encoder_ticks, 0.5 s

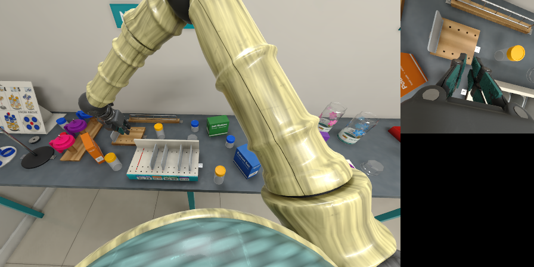R joints 126 -9 46 94 -73 -50 -74, 737 199 146, 36 -11 -93, -30 -95 0, 15. Torso joints 653. Base. Camera 127 -21 682, 66 -18 -73, -26 -96 0
3486,1946,2566,3120,1219,1477,1203,15,653,0,0,2048

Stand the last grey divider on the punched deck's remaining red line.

3368,1875,2566,2884,1240,1430,1093,15,653,0,0,2048
